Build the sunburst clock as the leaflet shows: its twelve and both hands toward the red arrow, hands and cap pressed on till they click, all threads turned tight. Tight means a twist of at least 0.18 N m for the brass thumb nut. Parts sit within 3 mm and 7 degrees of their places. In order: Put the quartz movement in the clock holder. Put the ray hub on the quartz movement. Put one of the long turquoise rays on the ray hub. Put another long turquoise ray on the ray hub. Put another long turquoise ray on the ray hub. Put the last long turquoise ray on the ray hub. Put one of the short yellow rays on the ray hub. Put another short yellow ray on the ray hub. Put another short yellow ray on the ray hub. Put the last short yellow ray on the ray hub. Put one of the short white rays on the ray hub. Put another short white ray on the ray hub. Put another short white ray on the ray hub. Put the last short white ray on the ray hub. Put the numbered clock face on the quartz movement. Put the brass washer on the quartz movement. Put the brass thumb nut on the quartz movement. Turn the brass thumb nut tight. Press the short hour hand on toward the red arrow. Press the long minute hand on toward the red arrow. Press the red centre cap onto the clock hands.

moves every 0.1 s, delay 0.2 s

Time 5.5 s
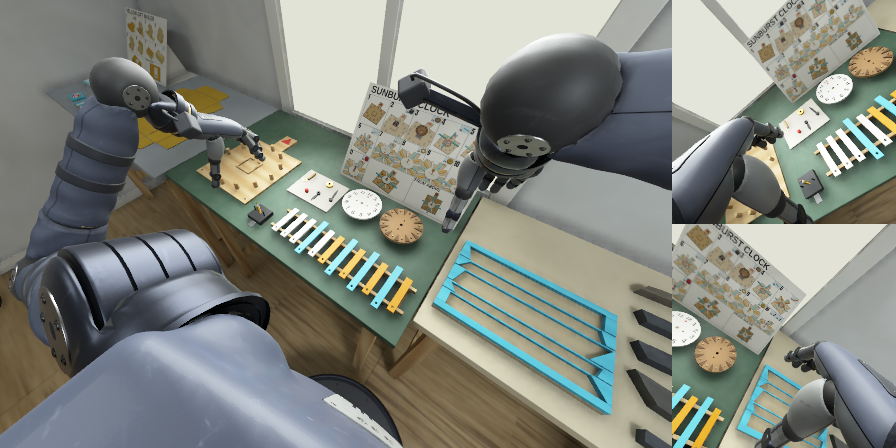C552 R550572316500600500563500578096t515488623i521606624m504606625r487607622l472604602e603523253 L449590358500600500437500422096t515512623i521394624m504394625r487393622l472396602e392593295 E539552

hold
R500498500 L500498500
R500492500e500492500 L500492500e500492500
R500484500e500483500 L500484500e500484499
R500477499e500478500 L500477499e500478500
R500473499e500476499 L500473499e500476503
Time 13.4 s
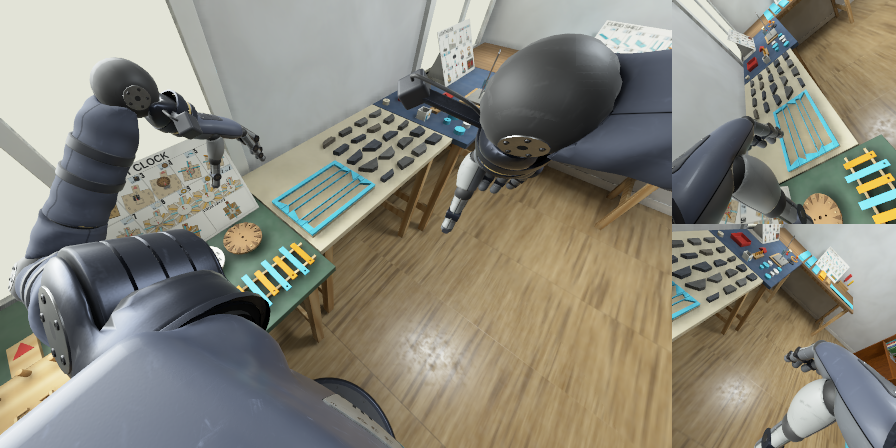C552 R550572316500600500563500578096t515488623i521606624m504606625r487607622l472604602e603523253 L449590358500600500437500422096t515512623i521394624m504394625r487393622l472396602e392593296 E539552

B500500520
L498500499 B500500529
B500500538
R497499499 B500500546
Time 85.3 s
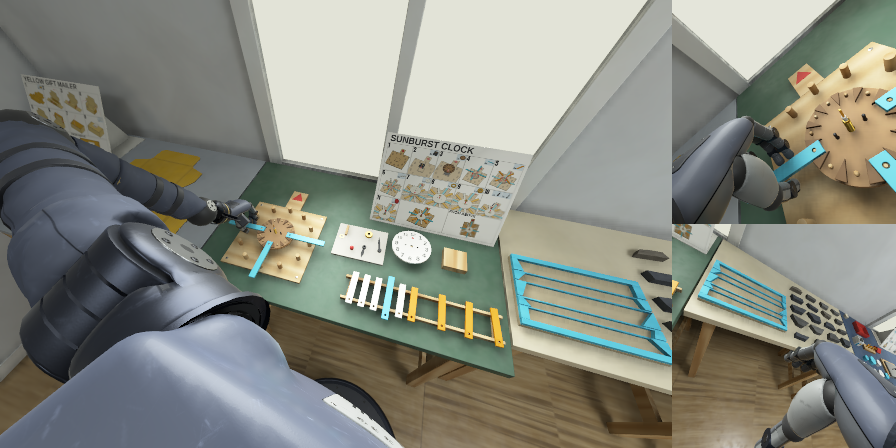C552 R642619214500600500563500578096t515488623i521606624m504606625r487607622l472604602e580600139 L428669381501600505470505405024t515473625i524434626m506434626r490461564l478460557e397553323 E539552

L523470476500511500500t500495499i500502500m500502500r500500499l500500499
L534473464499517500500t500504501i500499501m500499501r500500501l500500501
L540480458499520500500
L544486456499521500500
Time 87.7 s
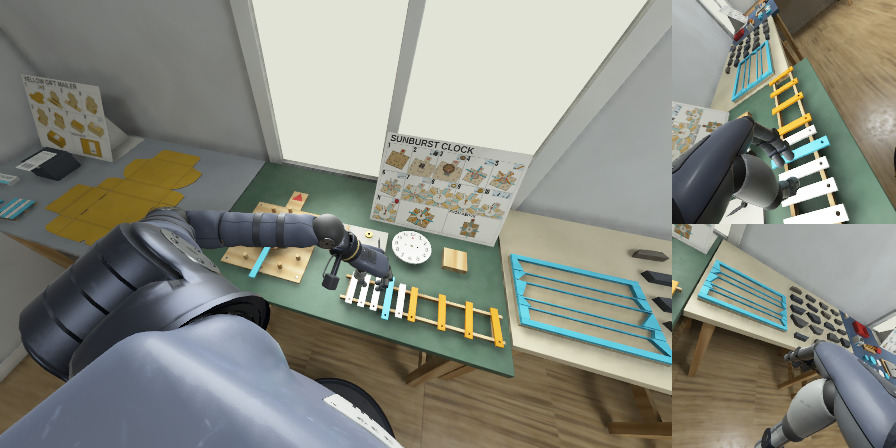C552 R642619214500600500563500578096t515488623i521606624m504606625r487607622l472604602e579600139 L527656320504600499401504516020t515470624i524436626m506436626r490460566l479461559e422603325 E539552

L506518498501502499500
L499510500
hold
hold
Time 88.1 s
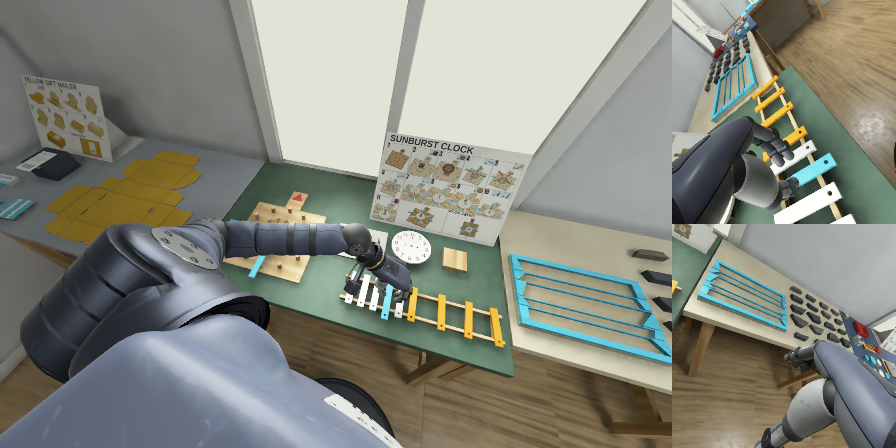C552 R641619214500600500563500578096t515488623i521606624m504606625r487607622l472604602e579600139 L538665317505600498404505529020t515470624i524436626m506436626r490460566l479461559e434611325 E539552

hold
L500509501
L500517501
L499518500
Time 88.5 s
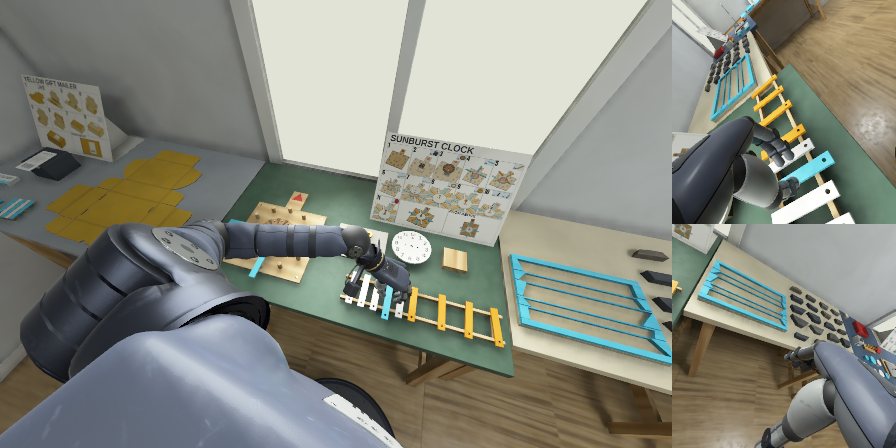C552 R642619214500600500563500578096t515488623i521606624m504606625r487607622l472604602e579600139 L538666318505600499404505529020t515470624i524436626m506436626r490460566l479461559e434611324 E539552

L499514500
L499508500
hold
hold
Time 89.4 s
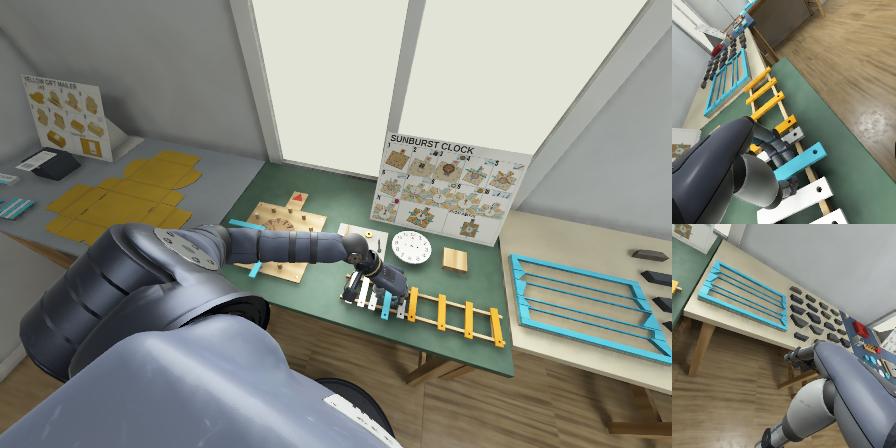C552 R642619214500600500563500578096t515488623i521606624m504606625r487607622l472604602e579600139 L537673318505600499404505529016t515469625i524438626m506438626r490460566l479461559e435613323 E539552

Lt501492497i499503498m500503498r500500499l500500499
Lt501489496i499504498r500500497l501500497
Lt501490497m500504498
Li499505499m500505498r500500497
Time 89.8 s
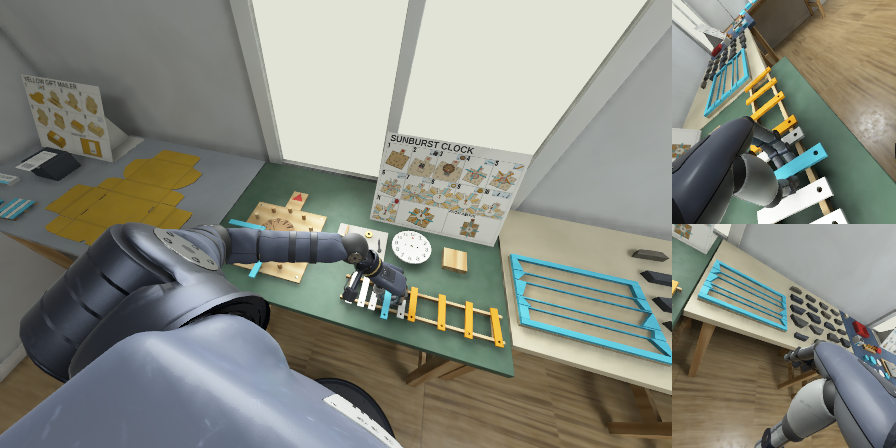C552 R642619214500600500563500578096t515488623i521606624m504606625r487607622l472604602e579600139 L537673318505600499404505529015t515468624i524439625m506439626r490460565l478461559e435613323 E539552

L500500500r500500497l500500498
Ll500500498
Lr500500497l500500498
L499494501r500500497l500499498
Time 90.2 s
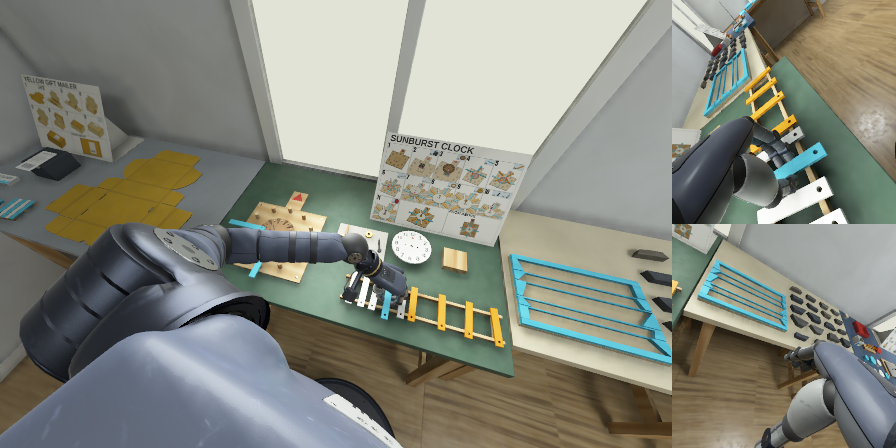C552 R642619214500600500563500578096t515488623i521606624m504606625r487607622l472604602e579600139 L537673318505600499404505529014t515468624i524439626m506439625r490460561l479461555e435613323 E539552

L497482503
L487476513r500499498l500499498
L472478528
L459484541
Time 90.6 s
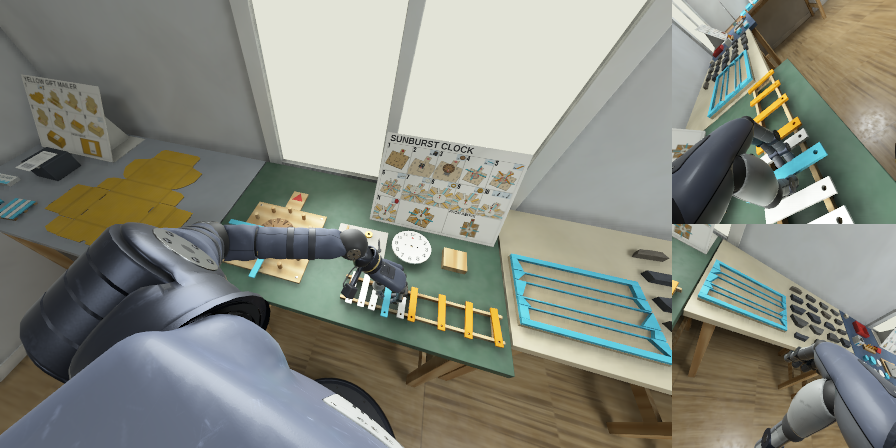C552 R642619214500600500563500578096t515488623i521606624m504606625r487607622l472604602e579600139 L536668319505600499404505529014t515468624i524439626m506439625r491460558l479460553e434612324 E539552

L454488546499500500500r499499499l500499499
L453492547
L453494546
L453495546r500499499
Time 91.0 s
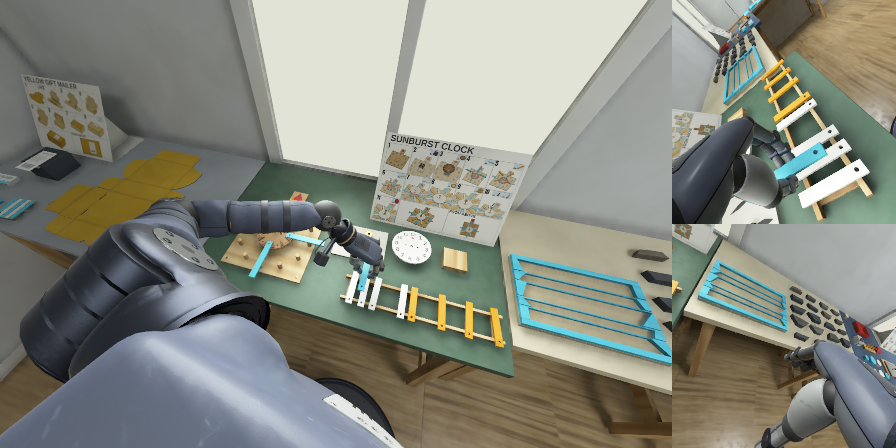C552 R642619214500600500563500578096t515488623i521606624m504606625r487607622l472604602e580600139 L519662336505600499404505528014t515468624i524439626m506439625r490459557l478459552e421599328 E539552

L453496546
L453498547
L453499547
L453499547
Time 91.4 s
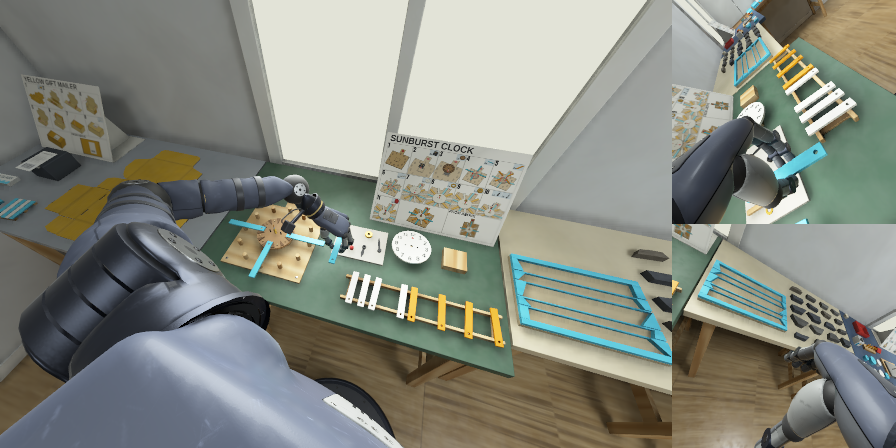C552 R642619214500600500563500578096t515488623i521606624m504606625r487607622l472604602e579600139 L499660356505600498404506528014t515468624i524439626m506439625r490458556l478458551e412588328 E539552

L453499546
L453500546e506499505
L453501546
L455503546501499501500
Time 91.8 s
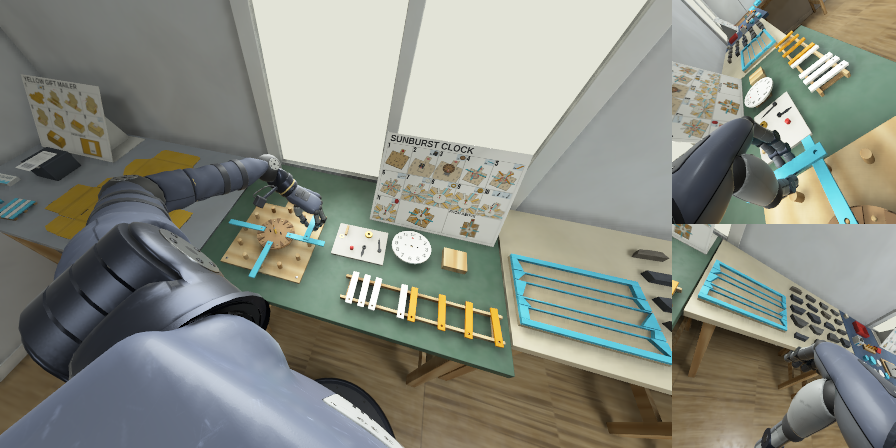C552 R642619214500600500563500578096t515488623i521606624m504606625r487607622l472604602e579600139 L479659376506600498404506528014t515468624i524439626m506439625r490458556l478458551e410585328 E539552

L458505542
L468509531
L484515516
L495515505
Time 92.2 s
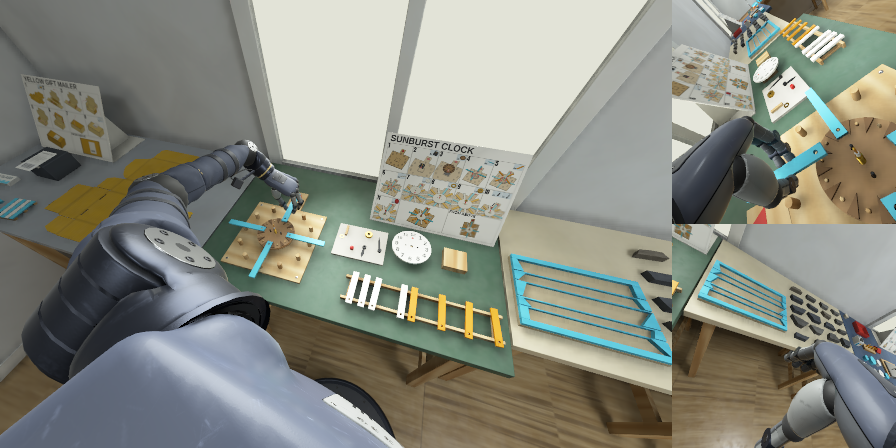C552 R642619214500600500563500578096t515488623i521606624m504606625r487607622l472604602e580600139 L460661394506600499404506527014t515468624i524439626m506439625r490458556l478458551e418588333 E539552

L499508501
hold
hold
hold
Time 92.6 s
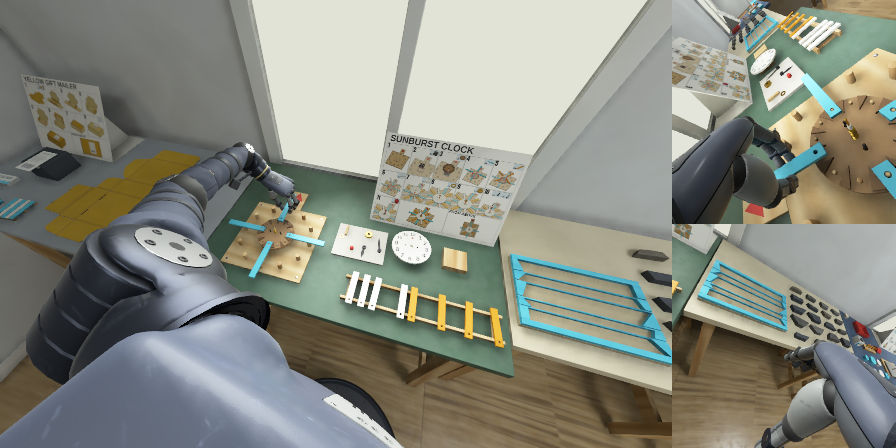C552 R641619214500600500563500578096t515488623i521606624m504606625r487607622l472604602e579600139 L458665397505600499404505528014t515468624i524439626m506439625r490458556l478458551e425591335 E539552

L500504501
L500508501
L501509500
L500507500
hold
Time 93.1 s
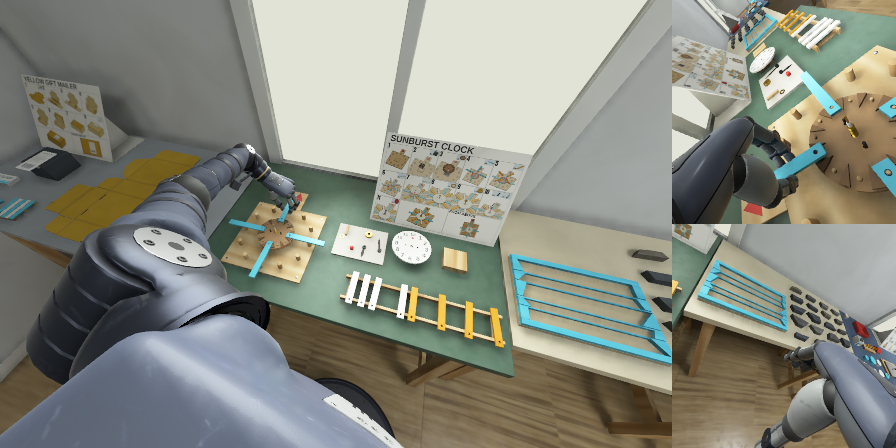C552 R642619214500600500563500578096t515488623i521606624m504606625r487607622l472604602e580600139 L458667397505600499404505527014t515468624i524439626m506439625r490458556l478458551e427592336 E539552

hold
hold
Lt500493499i500504499m500503499r500499500
Lt500498500i500501500m500501500
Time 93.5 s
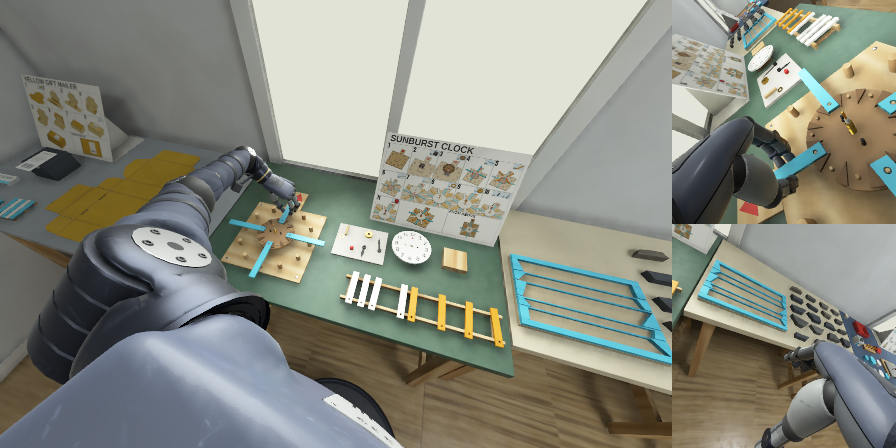C552 R642619214500600500563500578096t515488623i521606624m504606625r487607622l472604602e579600139 L458668397505600499404505528014t515468624i524439626m506439625r490458556l478458551e428592336 E539552

Lt500501500i500499500m500499500r500501500
Lt500502500i500498500m500498500r500501500
L500501500t500503500i500496500m500496500
Lt500503500m500496500
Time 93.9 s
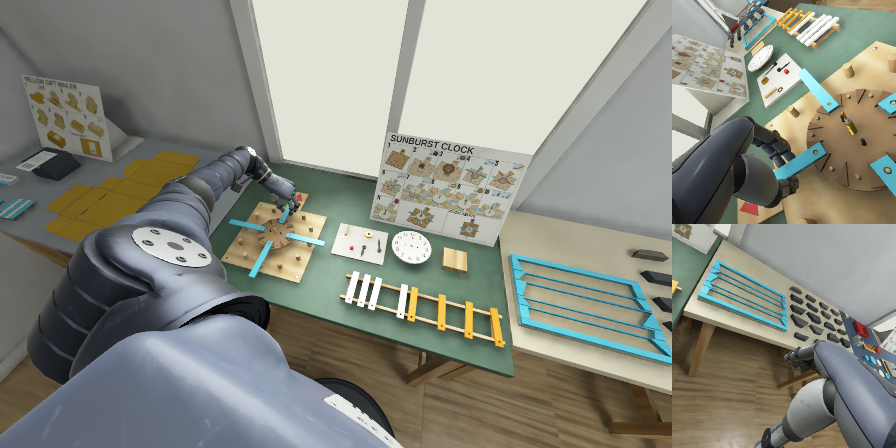C552 R642619214500600500563500578096t515488623i521606624m504606625r487607622l472604602e579600139 L458668397505600499404505528016t515469625i524438626m506438626r490458556l478458551e428592336 E539552

Li500496500r500500502l500501501
Lr500500504
Lr500501503l501502505
Lr500501506l501501504
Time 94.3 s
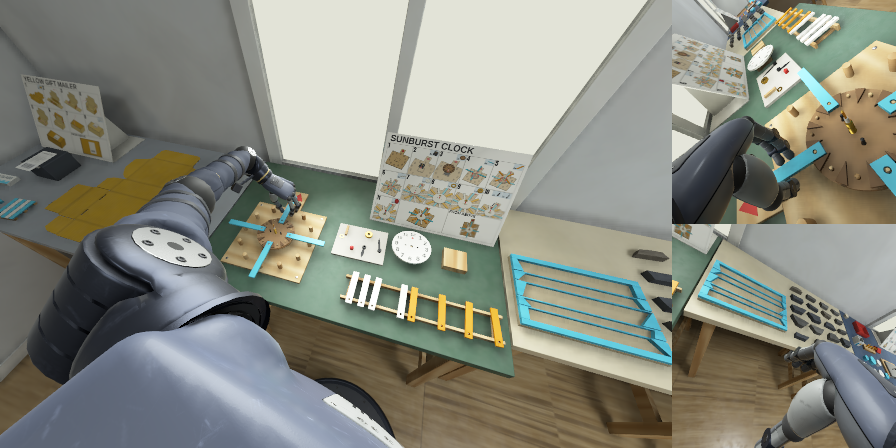C552 R642619214500600500563500578096t515488623i521606624m504606625r487607622l472604602e579600139 L458669397505600499404505528023t515472625i524434626m506434626r490458557l478459552e428592336 E539552

Li500501500
Lr500500504l500500502
hold
Lr500500502l500500502
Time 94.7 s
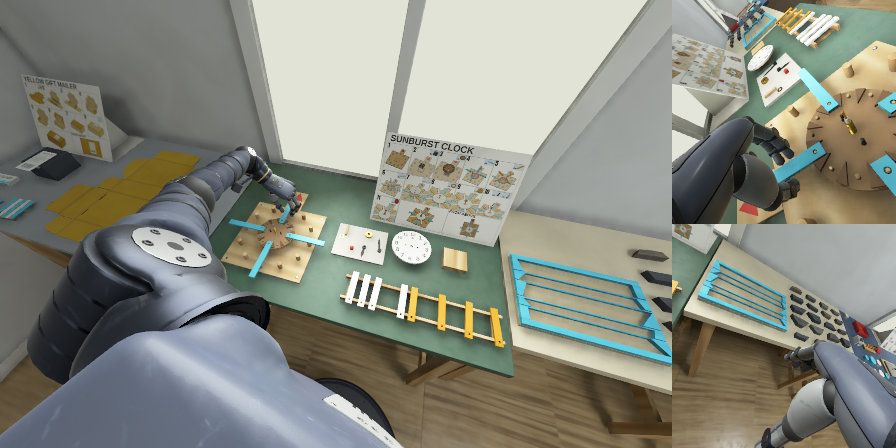C552 R642619214500600500563500578096t515488623i521606624m504606625r487607622l472604602e579600139 L458669397505600499404505528024t515472625i524433626m506434626r490460563l479460556e428592336 E539552

hold
L501498500l500500502
L503490498
L509483494
L525483483
L542488472e475492489
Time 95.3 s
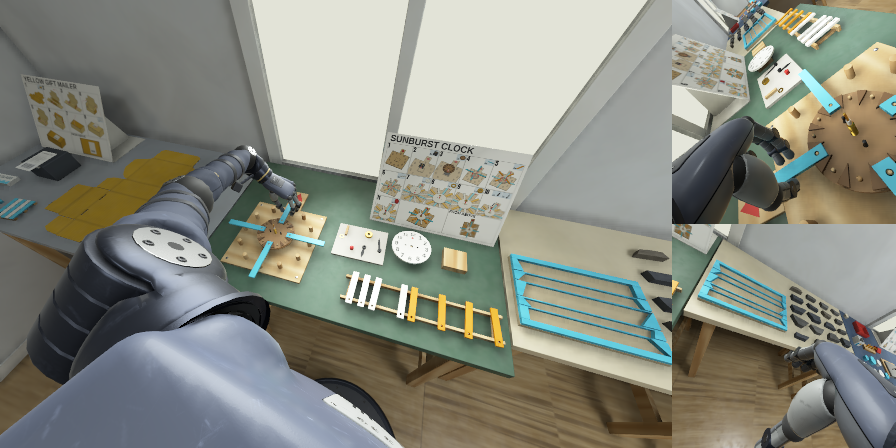C552 R642619214500600500563500578096t515488623i521606624m504606625r487607622l472604602e579600139 L458667397505600499404505527024t515472625i524434626m506434626r490460566l478460559e426592336 E539552

L551492466e481493492
L553495464e489497495
L554496464e496501497
L553496465500501499500e503504500
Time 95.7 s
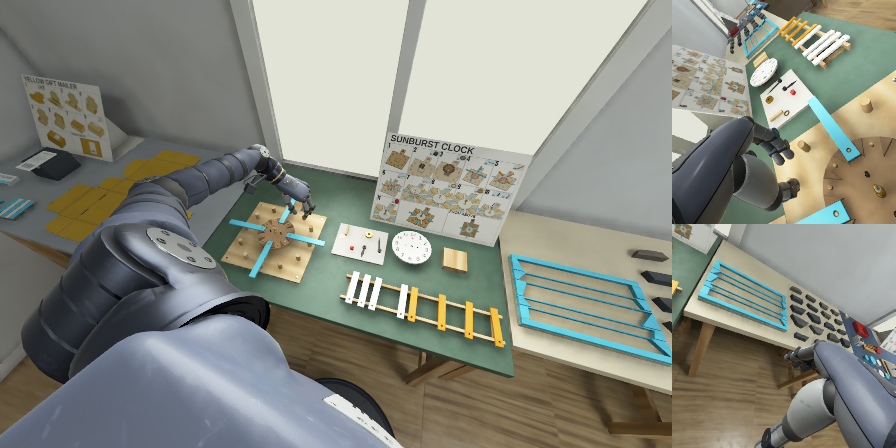C552 R642619214500600500563500578096t515488623i521606624m504606625r487607622l472604602e580600139 L474661387504600499404504528024t515472625i524434626m506434626r490460566l478460559e417589332 E539552

L553497465
L553498465
L553498465
L553498465
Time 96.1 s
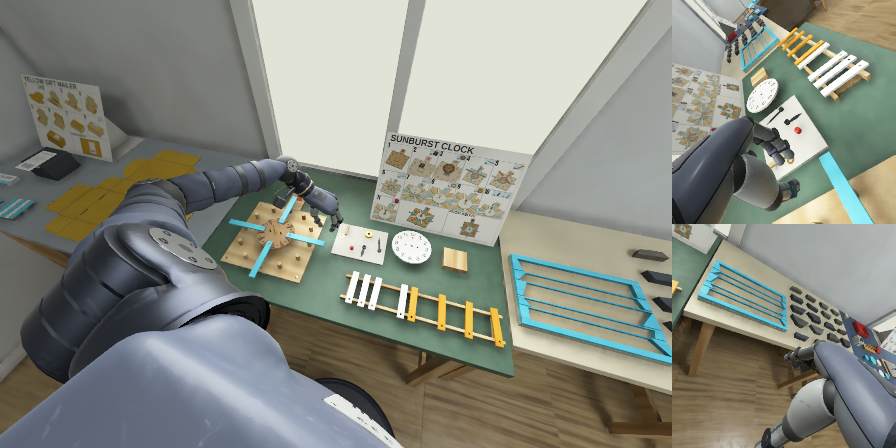C552 R642619214500600500563500578096t515488623i521606624m504606625r487607622l472604602e580600139 L496660372504600499404504529024t515472625i524434626m506434626r490460566l478460559e417590331 E539552

L553498465
L553499465
L553499465
L553499465e536516504
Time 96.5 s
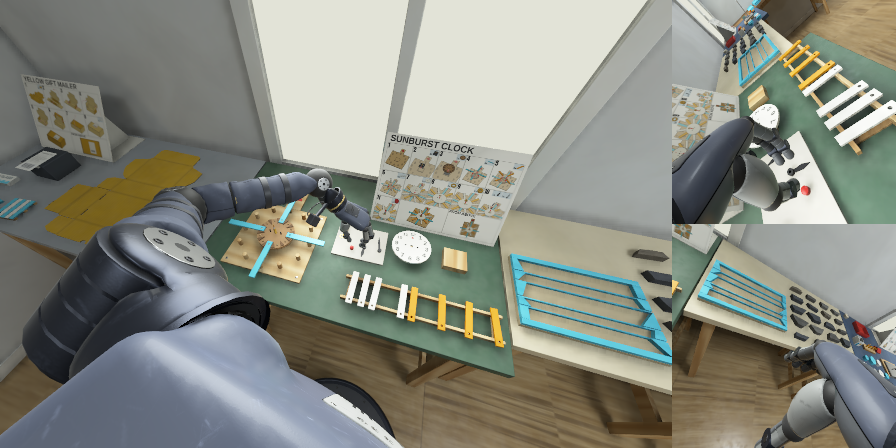C552 R642619214500600500563500578096t515488623i521606624m504606625r487607622l472604602e580600139 L519659357505600499404505529024t515472625i524434626m506434626r490460566l478460559e425596332 E539552

L553499465
L553500465
L553500465
L553500465
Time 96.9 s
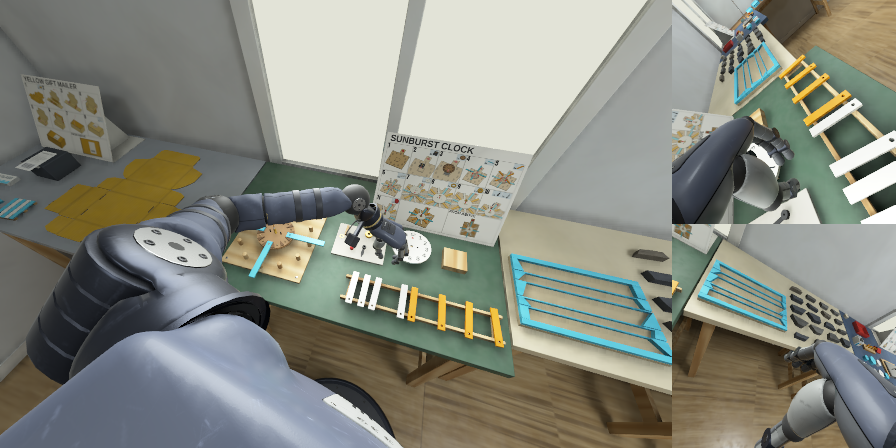C552 R642619214500600500563500578096t515488623i521606624m504606625r487607622l472604602e580600139 L541659342505600499404505528024t515472625i524434626m506434626r490460566l478460559e441604334 E539552

L552501465
L552501465
L553501465
L553502465500501500500
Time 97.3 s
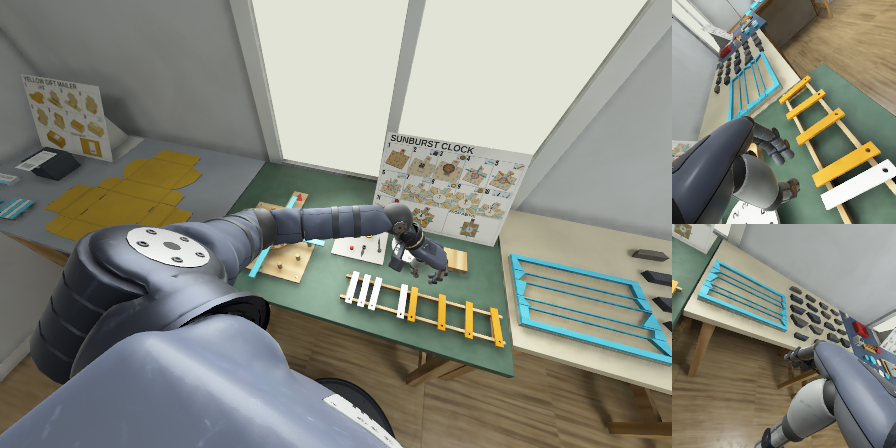C552 R642619214500600500563500578096t515488623i521606624m504606625r487607622l472604602e580600139 L564660327505600499404505529024t515472625i524434626m506434626r490460566l478460559e461611331 E539552

L553502465
L551503465
L548504467
L542506472500500499500
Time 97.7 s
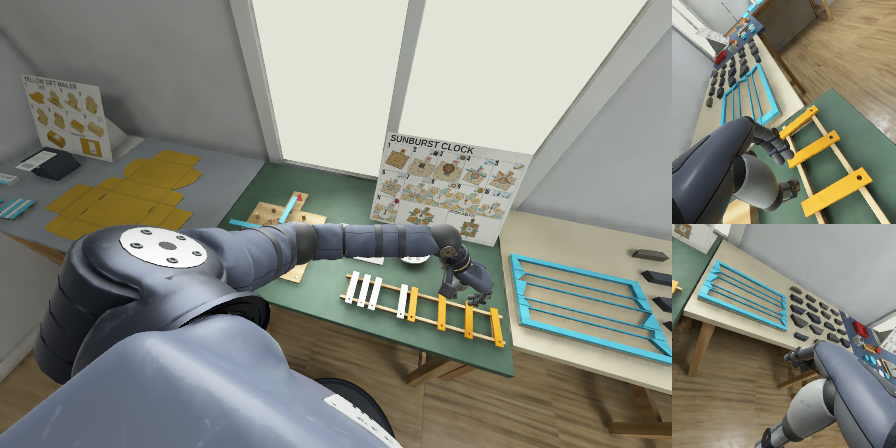C552 R642619214500600500563500578096t515488623i521606624m504606625r487607622l472604602e579600139 L587660312504600499405504529024t515472625i524434626m506434626r490460566l478460559e483613324 E539552

L528510482
L513513492
L503510499
hold
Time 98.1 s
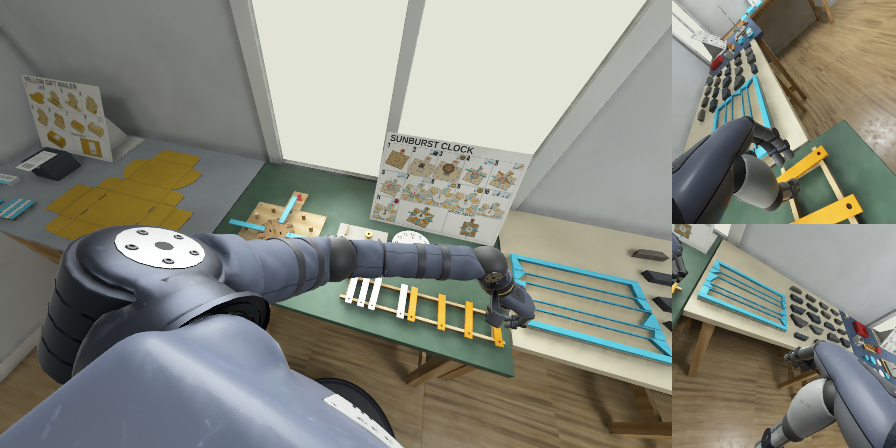C552 R641619214500600500563500578096t515488623i521606624m504606625r487607622l472604602e579600139 L604663300504600498405505530024t515472625i524434626m506434626r490460566l478460559e500612314 E539552

hold
L499500500
L500502500500499500500
L502509499500497500500
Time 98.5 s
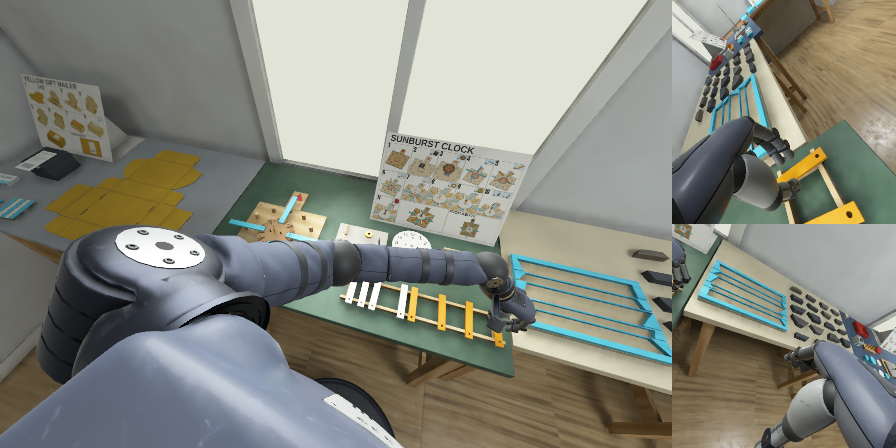C552 R642619214500600500563500578096t515488623i521606624m504606625r487607622l472604602e580600139 L605665300505600499405505529024t515472625i524434626m506434626r490460566l478460559e502612313 E539552

L504517498500494500500e505499496
L504518498500495500500e505498498
L503513499500497500500e504498499
L501507499e502499499
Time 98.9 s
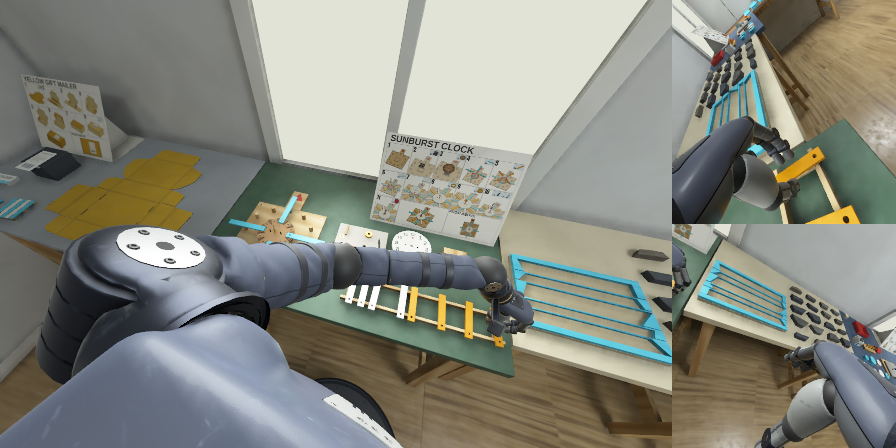C552 R642619214500600500563500578096t515488623i521606624m504606625r487607622l472604602e579600139 L606670299505600499403505525024t515472625i524434626m506434626r490460566l478460559e502613311 E539552

L500502500e500499500
hold
hold
hold
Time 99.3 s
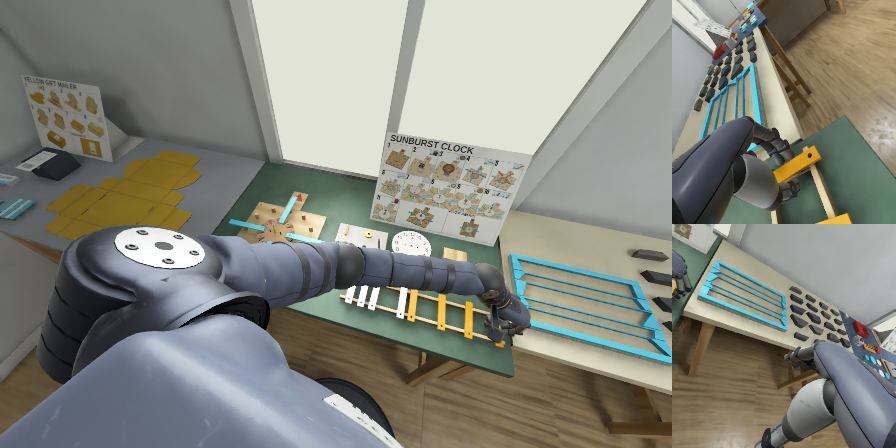C552 R642619214500600500563500578096t515488623i521606624m504606625r487607622l472604602e579600139 L607673299505600499403505523024t515472625i524434626m506434626r490460566l478460559e503612311 E539552

Lt500495500i500506500m500505500
Li500507500m500506500
Lt500495500i500507500m500506500
Lt500499500i500505500m500506500
Lt500496499i499503499m500502499
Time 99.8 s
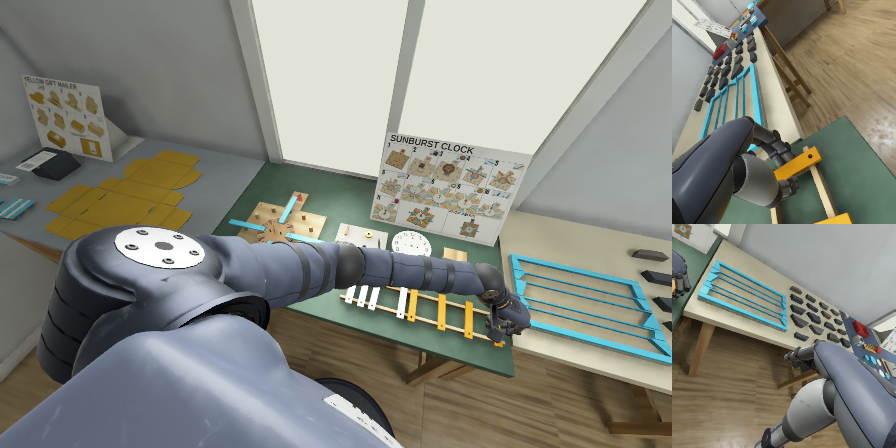C552 R642619214500600500563500578096t515488623i521606624m504606625r487607622l472604602e579600139 L607673299505600499403505523016t515469625i524439626m507438626r490460566l478460559e503612311 E539552

Lt501491497i499505498m500503498r500500498l501500499
Lt501488497r500500497l501500497
Lt501488497i499506498m499504498
Lm499505498r500500497
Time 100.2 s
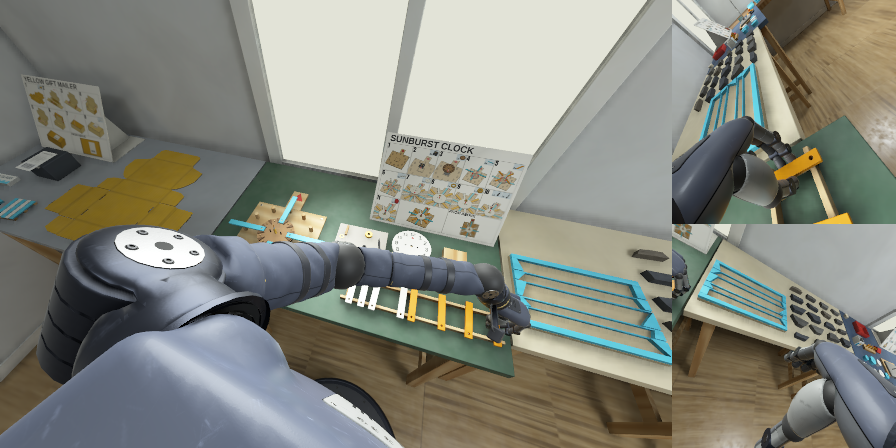C552 R642619214500600500563500578096t515488623i521606624m504606625r487607622l472604602e579600139 L607673299505600499403505523014t515469625i524441626m507439626r490459565l479460559e503612311 E539552

Lt501490497r500500497l500500498
Ll500500498
L500498500r500500497l500499498
L497489501500498500500
L491479504500496500500r500499497l500499498
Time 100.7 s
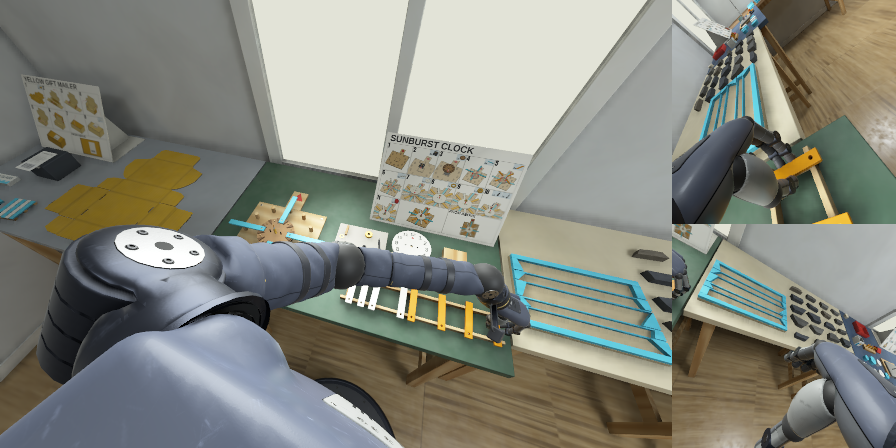C552 R642619214500600500563500578096t515488623i521606624m504606625r487607622l472604602e579600139 L607673299505600499403505523014t515469624i524440626m506439625r491460561l479460555e503612311 E539552

L472479510500488500500
L452484517499480501500
L440489521499475501500r499499498l500499498
L437491522499473501500
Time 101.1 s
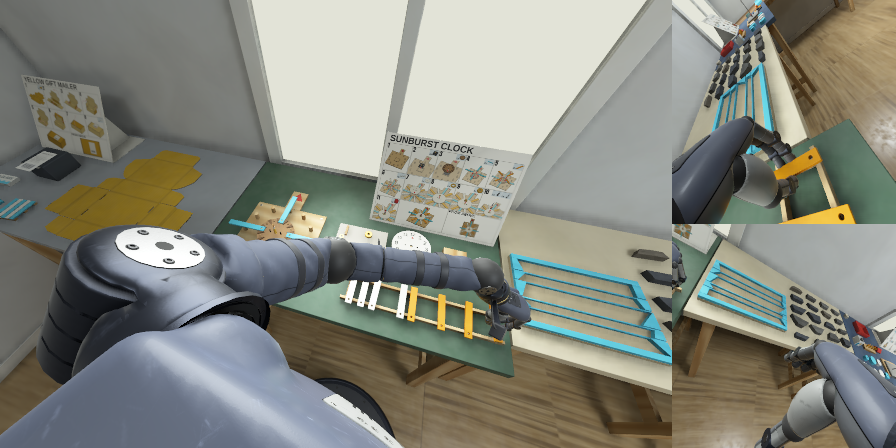C552 R641619214500600500563500578096t515488623i521606624m504606625r487607622l472604602e579600139 L601666301505600499401505514014t515469624i524440626m506439625r491459558l479459553e496614315 E539552

L437494521499473502500
L438496521500473502500
L438497522500473502500
L437497522500473502500
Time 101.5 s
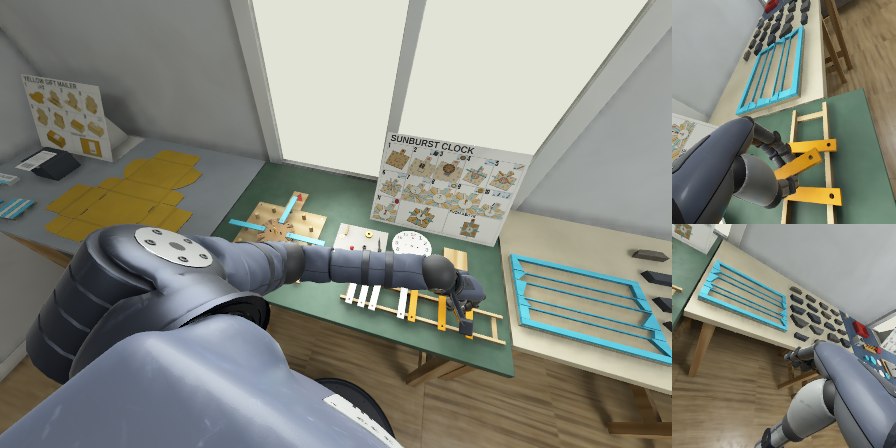C552 R642619214500600500563500578096t515488623i521606624m504606625r487607622l472604602e580600139 L576662310504600499403504477014t515469624i524440626m506439625r490458556l478458551e471622317 E539552

L437497522500473502500e449499493
L437498522500473502500
L437499522500473502500
L437499522500473502500
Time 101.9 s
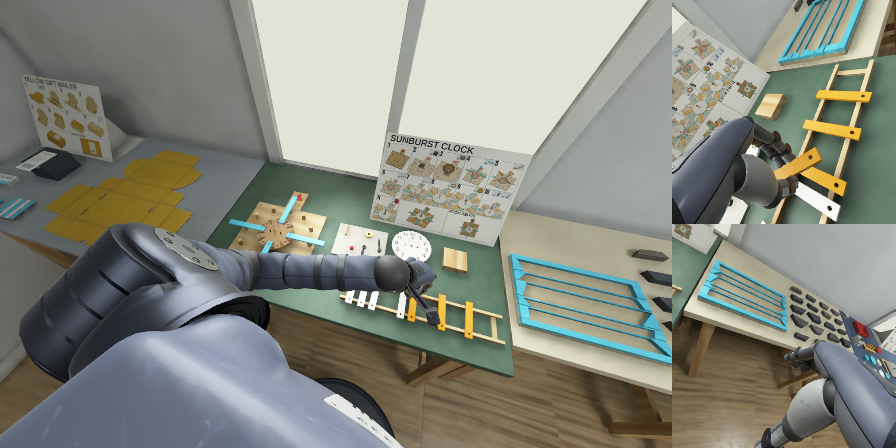C552 R642619214500600500563500578096t515488623i521606624m504606625r487607622l472604602e580600139 L550661319503600501419503441014t515469624i524440626m506439625r490458556l478458551e448624314 E539552

L437499522500473501500
L437500522500473501500e457484491
L436501522500473502500e459480493
L436500522500473502500e461478493
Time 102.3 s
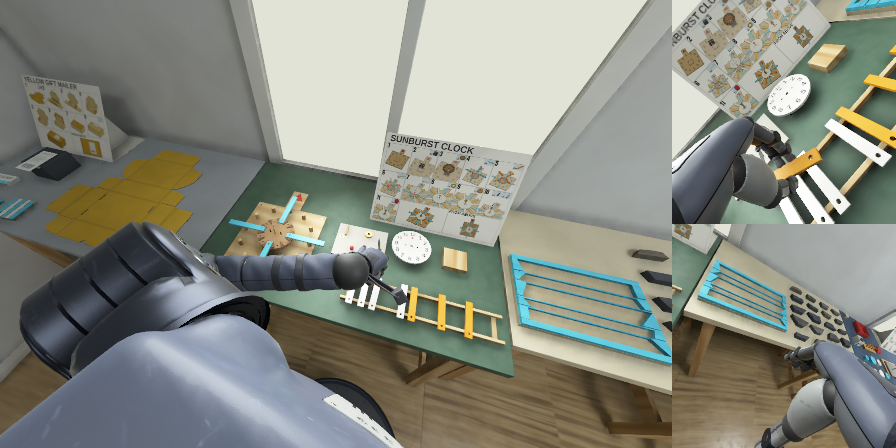C552 R642619214500600500563500578096t515488623i521606624m504606625r487607622l472604602e579600139 L523660329502600501448502415014t515469624i524440626m506439625r490458556l478458551e428620309 E539552

L437500522501473501500e463476492
L437501522501473501500
L436501522500473502500
L436501522500473502500
